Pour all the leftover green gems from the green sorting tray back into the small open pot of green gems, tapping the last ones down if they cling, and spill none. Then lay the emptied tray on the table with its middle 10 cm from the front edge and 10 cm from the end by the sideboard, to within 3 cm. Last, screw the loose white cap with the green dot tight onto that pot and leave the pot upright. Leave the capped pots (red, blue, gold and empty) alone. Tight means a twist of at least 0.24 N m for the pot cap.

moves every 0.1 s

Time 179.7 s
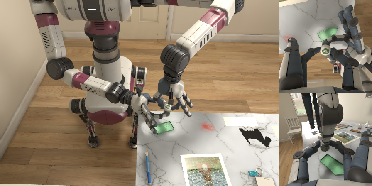C545 R527665394589500455455500411019t500478645i523594636m500515644r477594636e406662460 L529658394500600500403500526023t500522644i523416643m500481646r477411640e581573449

Ri500493504r500493504 L500499499500538500500
L500499499500536500500
Ri500495503m500467482r500495503 L500500500500524500500
Rt500530485i500493504m500468484r500493504
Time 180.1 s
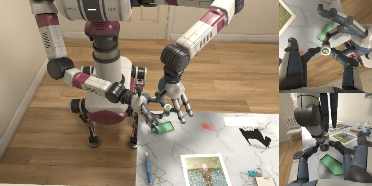C545 R527665394589500454454500411019t500477646i523587641m500513643r477587641e406662460 L529657394500600500425500566023t500522644i523416643m500481646r477411640e581573448

hold
R500500501
hold
Rt500531484i500498500m500469486r500498500
hold
Ri500498501r500498501
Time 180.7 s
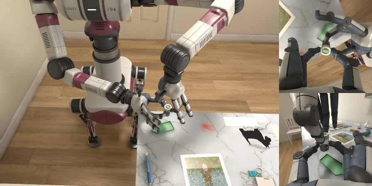C545 R527665394589500454454500411019t500477646i523579644m500514643r477579644e406662461 L529658394500600500425500566023t500522644i523416643m500481646r477411640e581573448

Rt500524489m500476490
Rt500509497i500500501m500491497r500500501
Rt500499500i500501500m500500501r500501500
Rt500498500m500502501
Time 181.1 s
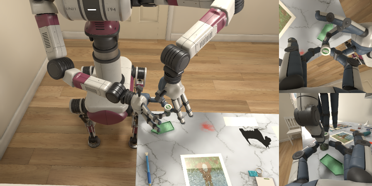C545 R527665395589500454454500411022t500475646i523579645m500515643r477579645e406662460 L529658394500600500426500567023t500521644i523416643m500481646r477411640e581573448

Rt500498500m500503501
Rt500497499m500504500
Rt500489499i500510494m500515502r500510494 L500500500500501500500
Rt500485499i500516490m500523502r500516490
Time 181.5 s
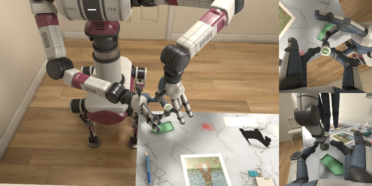C545 R527665395589500455455500411037t500469646i523584642m500524645r477584642e405661459 L529657394500600500426500568023t500522644i523416643m500481646r477411640e581573448

Rt500489499i500516489m500518502r500516489 L500500500
Ri500513491r500513491
Ri500509493r500509493
Ri500506495r500506495
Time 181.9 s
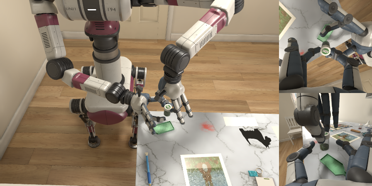C545 R527665395589500455455500411059t500460645i523601631m500538646r477601631e405661459 L529657394500600500426500568023t500522644i523416643m500481646r477411640e580573448

hold
Ri500503497r500503497
hold
R497499501
R493498503
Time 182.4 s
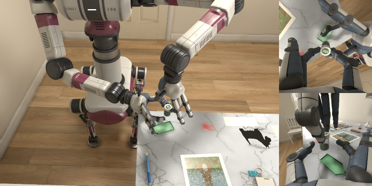C545 R526665395589500455455500411060t500460645i523600632m500538646r477600632e405661459 L529657394500600500426500568023t500522644i523416643m500481646r477411640e580573448

R488497506 L501500500
R484496508 L503500500
R480494510 L506500500
R477493511 L510502500
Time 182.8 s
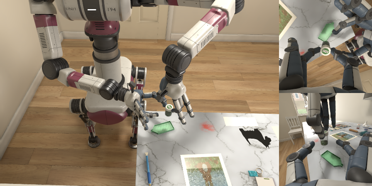C545 R520663398589500455455500411060t500460645i523600632m500538646r477600632e398664463 L530658394500600500426500568023t500522644i523416643m500481646r477411640e581573449

R474492512 L514505500
R473492513 L517508500
R473492514 L519511500
R473492514e475505516 L520514500
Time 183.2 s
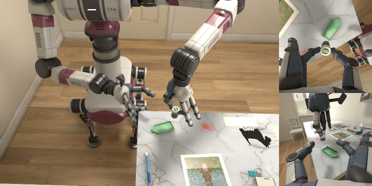C545 R507659404589500455455500411060t500460645i523600632m500538646r477600632e387667468 L538661394500600500426500568023t500522644i523416643m500481646r477411640e584575452

R473492513 L519516499e506510507
R475492512 L517517500e504511504
R478494510 L515517500
R481495509 L512517500
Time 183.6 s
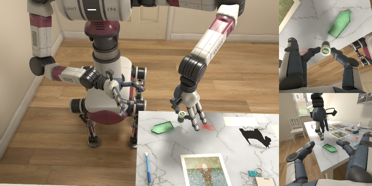C545 R497656409589500455455500411060t500460645i523600632m500538646r477600632e378668474 L545669394500600500426500568023t500522644i523416643m500481646r477411640e586579454

R486495507 L508516499
R490497505 L504516500
R495499503 L501514500
L500512500
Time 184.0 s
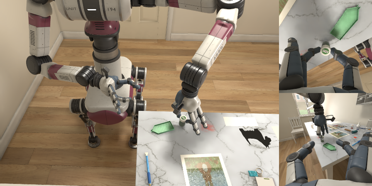C545 R493655411589500455455500411060t500460645i523600632m500538646r477600632e373668477 L546675394500600500426500568023t500522644i523416643m500481646r477411640e585581453

R500500500 L500508500
L500505500
hold
hold
hold
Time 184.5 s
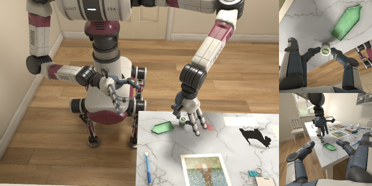C545 R493655411589500455455500411060t500460645i523600632m500538646r477600632e373668476 L546676394500600500426500568023t500522644i523416643m500481645r477411640e585581453

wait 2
Lt500487496i500497499m500521492
Lt500499500i500499500m500501500
Lt500502500m500499500
Lt500502500i500502501m500498500
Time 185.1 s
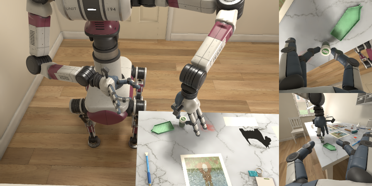C545 R493655411589500455455500411060t500460645i523600632m500538646r477600632e373668476 L546676394500600500426500568027t500524644i523415643m500479646r477411640e585582453

Lt500503500m500497500
Lt500508500i500495497m500491500r500496497
Lt500519500i500488492m500482500r500493495
Lt500518501i500490493m500481501r500490492
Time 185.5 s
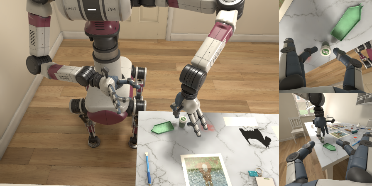C545 R493655411589500455455500411060t500460645i523600632m500538646r477600632e373668476 L546677394500600500426500568050t500534645i523409639m500467646r477406637e585582453

Li500489491
R500500500 Lt500507500i500491493
Lm500498500r500496497
hold
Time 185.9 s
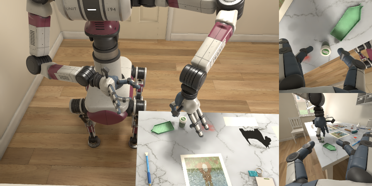C545 R493655411589500455455500411060t500460645i523600632m500538646r477600632e373668476 L546677394500600500426500568069t500544645i523402634m500457647r477403634e585582453

Li500496496
Li500497497r500496496
Li500497497r500497497
hold
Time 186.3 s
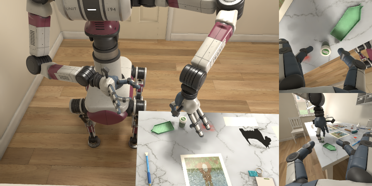C545 R493655411589500455455500411060t500460645i523600632m500538646r477600632e373668476 L546677394500600500426500568069t500544645i523401632m500457647r477398630e585582453

L500495500
L500488500
L499480501499500499500
L499473503496500499500
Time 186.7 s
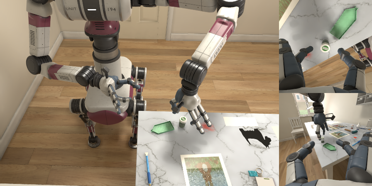C545 R493655411589500455455500411060t500460645i523600632m500538646r477600632e373668476 L546671394501600498427502568069t500544645i523401632m500457647r477397629e586580454

L499470507492500497500
L497472511488500496500
L496475512485500495500i500496496
L496476512484500495500
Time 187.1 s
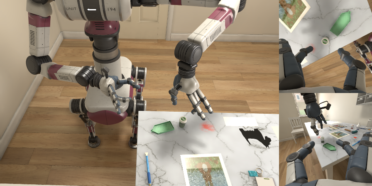C545 R493655411589500455455500411060t500460645i523600632m500538646r477600632e373668476 L545659398506598479427519566069t500544645i523401632m500457647r477397629e591579465

L496478511485500495500
L496481510488500496500
L497487506492500497500
L499495503
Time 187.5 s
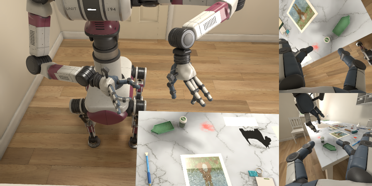C545 R493655411589500455455500411060t500460645i523600632m500538646r477600632e373668476 L544652401511593465428532562070t500544645i523401632m500457647r477397629e595581474

hold
hold
hold
hold
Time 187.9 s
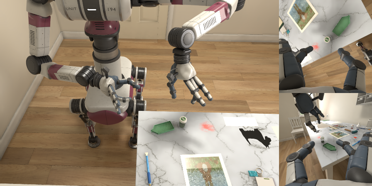C545 R493655411589500455455500411060t500460645i523600632m500538646r477600632e373668476 L544652401511593464428533562070t500544645i523401632m500457647r477397629e595581474

hold
hold
hold
hold
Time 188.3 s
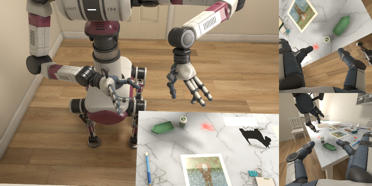C545 R493655411589500455455500411060t500460645i523600632m500538646r477600632e373668476 L544652401511593465428532562070t500544645i523401632m500457647r477397629e595581474

done
